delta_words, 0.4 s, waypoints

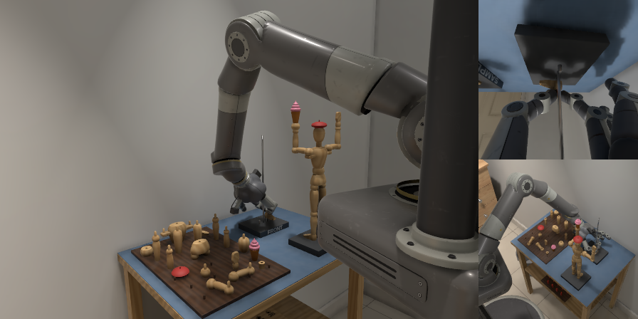R 84 384 1091, 46 72 52, -70 -7 71, 1, tips 0 -14 175, 30 94 176, 0 11 178, -30 95 176. Camera 454, -1 19 98, 100 3 0

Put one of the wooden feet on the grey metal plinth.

R right 1 down 10 tipaway 0 close 1t500508497i500501500m500487494r500500500
